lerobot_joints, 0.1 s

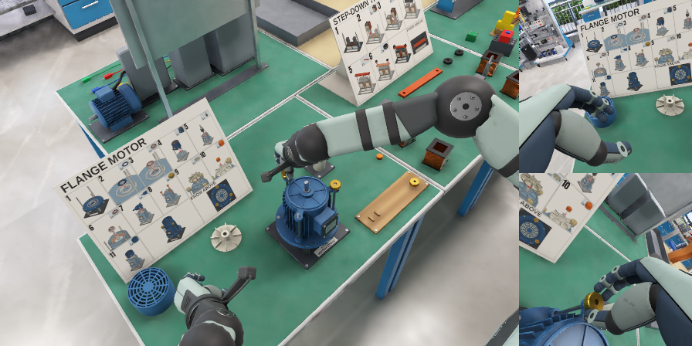R joints 117 -1 48 70 61 -2 4, 633 -79 191, 1 0 -100, 92 -39 1, 21, tips 12 22 105, 20 56 105, 4 55 106, -9 34 52. L joints 126 65 59 128 54 24 3, 503 227 228, 22 -46 -86, -90 -43 0, 38, tips 13 -14 104, 20 -65 106, 5 -65 106, -8 -34 56. Torso joints 748. Base. Camera 179 297 902, 53 -35 -77, -64 -76 -10
{"right_j1.pos": 117.0, "right_j2.pos": -0.7, "right_j3.pos": 48.1, "right_j4.pos": 70.3, "right_j5.pos": 60.9, "right_j6.pos": -1.5, "right_j7.pos": 4.1, "right_grip.pos": 27, "right_thumb_x.pos": 11.5, "right_thumb_y.pos": 21.6, "right_thumb_z.pos": 104.6, "right_index_x.pos": 20.0, "right_index_y.pos": 55.6, "right_index_z.pos": 105.3, "right_middle_x.pos": 4.3, "right_middle_y.pos": 55.5, "right_middle_z.pos": 105.8, "right_ring_x.pos": -8.7, "right_ring_y.pos": 33.9, "right_ring_z.pos": 51.5, "left_j1.pos": 126.3, "left_j2.pos": 64.8, "left_j3.pos": 59.4, "left_j4.pos": 128.2, "left_j5.pos": 53.7, "left_j6.pos": 23.8, "left_j7.pos": 3.3, "left_grip.pos": 48, "left_thumb_x.pos": 12.8, "left_thumb_y.pos": -13.8, "left_thumb_z.pos": 104.5, "left_index_x.pos": 20.0, "left_index_y.pos": -65.0, "left_index_z.pos": 105.6, "left_middle_x.pos": 4.8, "left_middle_y.pos": -64.6, "left_middle_z.pos": 105.7, "left_ring_x.pos": -8.5, "left_ring_y.pos": -33.6, "left_ring_z.pos": 55.5, "t1.pos": 748.2, "forward.pos": 0.0, "left.pos": 0.0, "turn_left.pos": 0.0}

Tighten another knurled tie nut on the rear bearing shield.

{"right_j1.pos": 119.4, "right_j2.pos": 10.6, "right_j3.pos": 46.6, "right_j4.pos": 80.7, "right_j5.pos": 41.9, "right_j6.pos": 0.5, "right_j7.pos": -20.9, "right_grip.pos": 31, "right_thumb_x.pos": 11.5, "right_thumb_y.pos": 19.5, "right_thumb_z.pos": 104.6, "right_index_x.pos": 20.0, "right_index_y.pos": 58.6, "right_index_z.pos": 105.3, "right_middle_x.pos": 4.3, "right_middle_y.pos": 58.5, "right_middle_z.pos": 105.8, "right_ring_x.pos": -8.7, "right_ring_y.pos": 33.9, "right_ring_z.pos": 51.6, "left_j1.pos": 126.1, "left_j2.pos": 65.0, "left_j3.pos": 59.3, "left_j4.pos": 128.0, "left_j5.pos": 53.4, "left_j6.pos": 23.7, "left_j7.pos": 2.9, "left_grip.pos": 47, "left_thumb_x.pos": 12.9, "left_thumb_y.pos": -14.0, "left_thumb_z.pos": 104.5, "left_index_x.pos": 20.0, "left_index_y.pos": -65.0, "left_index_z.pos": 105.6, "left_middle_x.pos": 4.8, "left_middle_y.pos": -64.6, "left_middle_z.pos": 105.6, "left_ring_x.pos": -8.5, "left_ring_y.pos": -33.6, "left_ring_z.pos": 55.6, "t1.pos": 748.7, "forward.pos": 0.0, "left.pos": 0.0, "turn_left.pos": 0.0}
